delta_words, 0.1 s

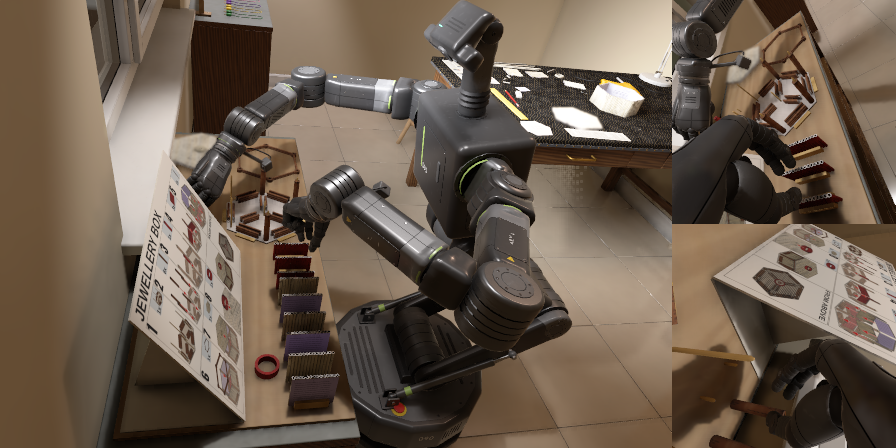R -240 683 894, -68 72 -12, 16 0 -99, 19, tips 15 30 124, 24 64 126, 6 64 125, -10 40 66, -21 39 60. L 36 638 766, 0 100 0, 42 0 -91, 20, tips 15 -29 124, 23 -64 125, 6 -64 125, -10 -40 66, -22 -40 60. Base. Camera 775, 9 61 79, 99 -14 0

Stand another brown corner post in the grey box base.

R near 1 tipaway 0 close 1t500500500i500500500m500500500r500500500l500500500 L right 0 close 1t500500500i500500500m500500500r500500500l500500500 B500500500
